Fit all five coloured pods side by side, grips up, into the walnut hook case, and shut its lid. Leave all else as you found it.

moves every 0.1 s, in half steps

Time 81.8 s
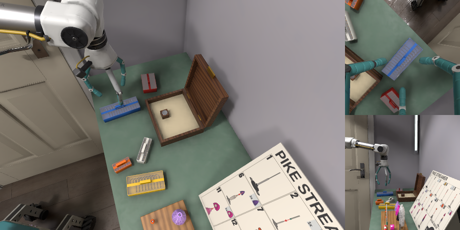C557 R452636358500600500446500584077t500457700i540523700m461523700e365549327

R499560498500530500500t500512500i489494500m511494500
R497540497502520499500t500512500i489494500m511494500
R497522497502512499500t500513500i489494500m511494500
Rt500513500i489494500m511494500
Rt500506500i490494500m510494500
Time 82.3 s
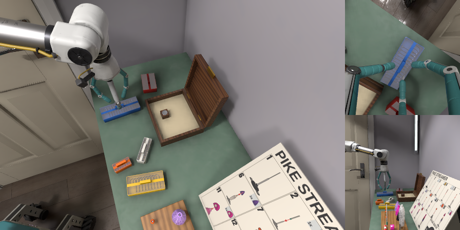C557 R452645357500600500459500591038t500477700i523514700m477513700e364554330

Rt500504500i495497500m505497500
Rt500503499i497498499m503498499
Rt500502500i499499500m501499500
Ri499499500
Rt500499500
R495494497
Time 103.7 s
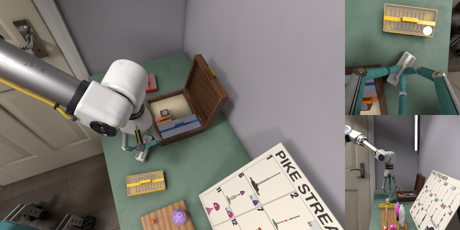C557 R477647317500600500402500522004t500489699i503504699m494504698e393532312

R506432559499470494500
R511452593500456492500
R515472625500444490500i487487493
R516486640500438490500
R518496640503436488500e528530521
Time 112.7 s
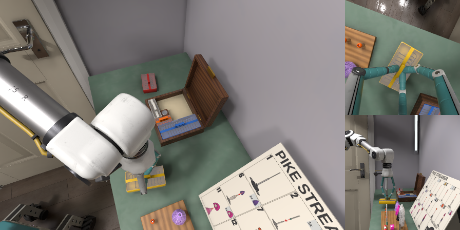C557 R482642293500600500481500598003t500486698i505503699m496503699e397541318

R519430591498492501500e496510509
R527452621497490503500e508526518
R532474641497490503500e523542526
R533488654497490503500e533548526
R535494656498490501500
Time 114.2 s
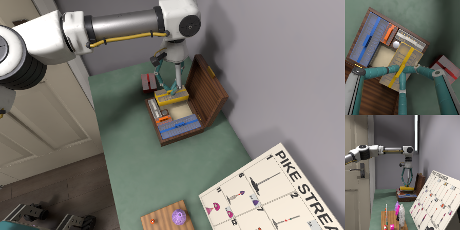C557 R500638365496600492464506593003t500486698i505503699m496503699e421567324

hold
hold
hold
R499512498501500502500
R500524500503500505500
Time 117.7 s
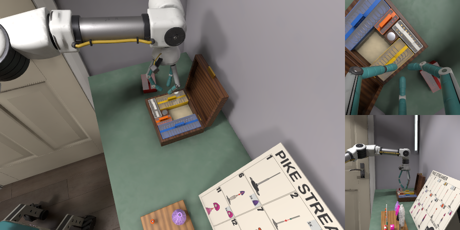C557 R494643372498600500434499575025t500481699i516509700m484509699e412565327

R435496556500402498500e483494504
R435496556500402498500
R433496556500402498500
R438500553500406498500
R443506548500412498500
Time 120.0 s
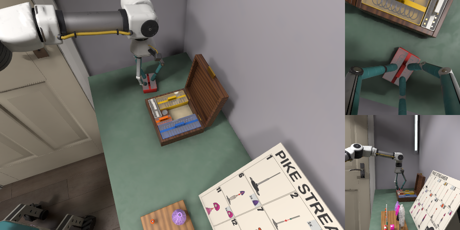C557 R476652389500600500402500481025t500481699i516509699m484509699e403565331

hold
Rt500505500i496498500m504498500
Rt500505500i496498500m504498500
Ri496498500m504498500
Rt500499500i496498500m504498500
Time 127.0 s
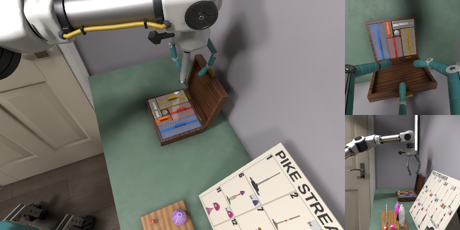C557 R513608355507598516535482592055t500466700i530517700m471517700e420552316

R551464518524606487500
R558486522522604485500
R566500526519602482500
R562510525514588483500e516548518
R550518522511570486500
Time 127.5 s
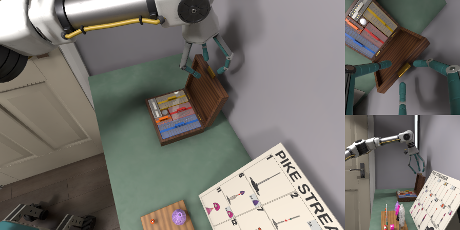C557 R527606360529594516582467547055t500466700i530517700m471517700e419557320

R534518514507546489500
hold
hold
hold
hold
R497498497
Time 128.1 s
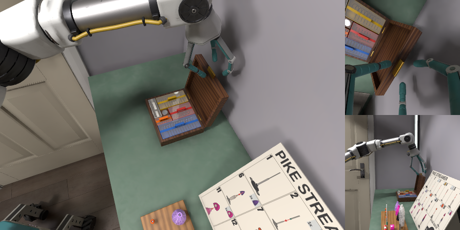C557 R531608361535593513587463533055t500466700i530517700m471517700e419561322

hold
hold
R497514497
R497528495502502499500
R495540495
R491540496
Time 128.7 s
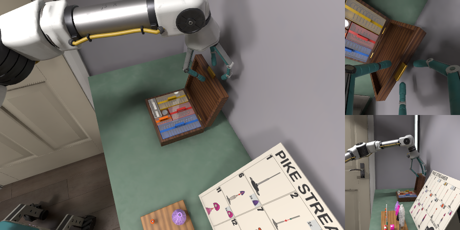C557 R531613361535593514587462532055t500466700i530517700m471517700e418562323

R485528494
R478514491
R464498485
R452488478502500500500
R435486470506498501500
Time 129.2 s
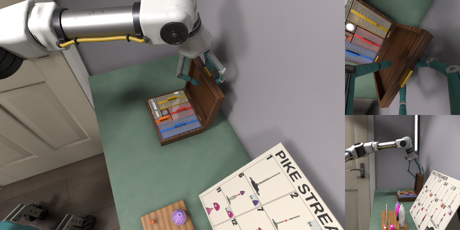C557 R526615359535592515587462532055t500466700i530517700m471518700e411563327

R424488465510498502500
R415496461514494501500
R409504458518492500500
R409516458521486499500
R411526458521482497500i499499500e426470499
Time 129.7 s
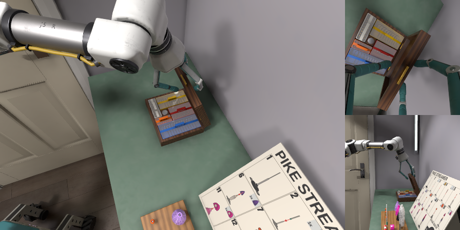C557 R509616353534590528585458532055t500466700i530517700m471517700e392556330

R415538459522478495500
R419548462520474493500
R423558467517470488500
R430564473514468483500
R436570476511468478500
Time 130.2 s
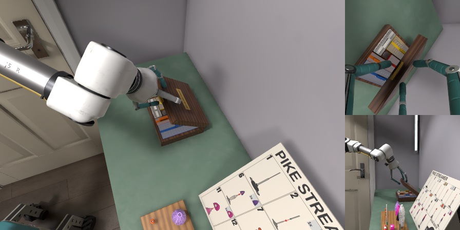C557 R494626348534582546574447542055t500466700i529516700m471517700e379553330

R443576480508470473500i500501500
R450580484503474470500
R458580488502478467500
R465574490500484467500
R475564492499488469500
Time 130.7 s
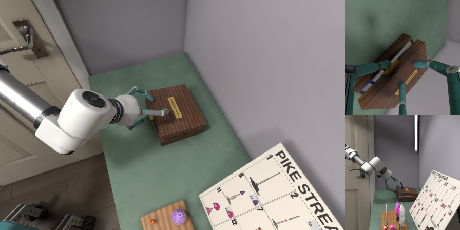C557 R486642346542573554553432551055t500466700i529517700m471517700e371565336

R483546494500494475500e475568521
R491530496500498484500
R495514497
hold
hold
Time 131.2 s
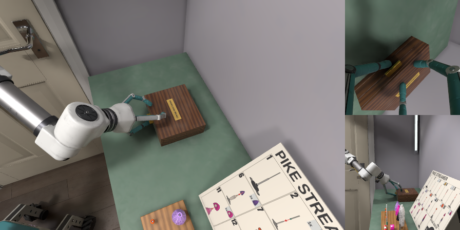C557 R485647346548569554546428552055t500466700i529518700m471518700e366574338

Rm500499500
Ri501499500
hold
Re506494499
Rm500498500e513466491
Re519440482
Ri502498500e523424475
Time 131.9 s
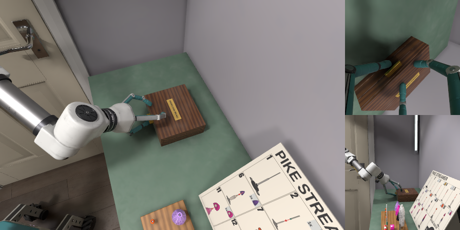C557 R485647346548569554546428552056t500466700i529518700m470518700e367570337

Re525424473
R493498496t500496500i506501500m496500500e519434474
R481498491t500490500i511504500m490504500e505456481
R468492488498500501500t500485500i518508499m483507500e486466482
R459476484492500506500t500483500i516509499m478511499e473458475
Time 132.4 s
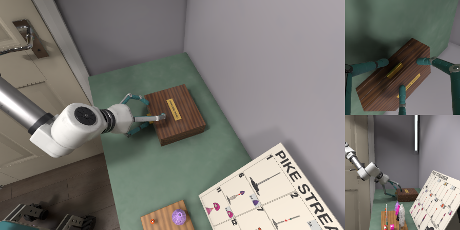C557 R483647345547569554546428552076t500456700i540521700m461521700e368558332

R456452485485500513500t500483500i513509500m483510500e467432457
R460422486477500519500t500483500i512509501m488509500e473390426
R468398488474500523500t500483499i513509500m490507500e481372407
R478384491472498524500t500483500i514509500m488508500e494382406
R485386492472498522500t500483500i515508500m486508500e504414425
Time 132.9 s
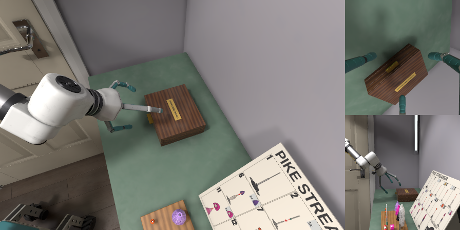C557 R475634343538581544554442561131t500428699i562536700m438536700e361538319

R494408492475500519500t500484500i515508500m485509500e509448453
R496436493482500514500t500484500i515508500m485509500e512472474
R496464493t500487500i511507500m488507500e513488491
R497482495e511496498
R497492497498500501500e508500502
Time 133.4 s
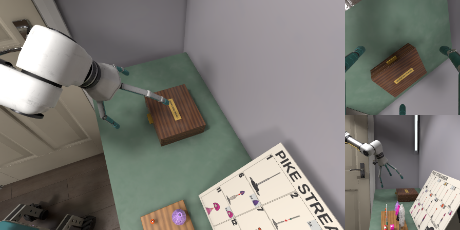C557 R473622342530589535559454567175t500404700i583548700m416548700e362531312

hold
hold
hold
hold
hold
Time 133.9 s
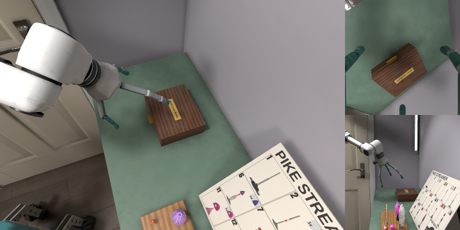C557 R473622341530589534559455567175t500403700i583548700m416549700e362531312

hold
hold
hold
hold
hold
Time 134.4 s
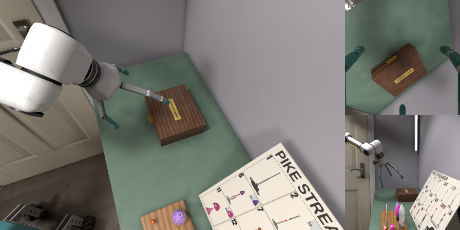C557 R473622341530589534559455567175t500403700i583548700m416549700e362531312

done
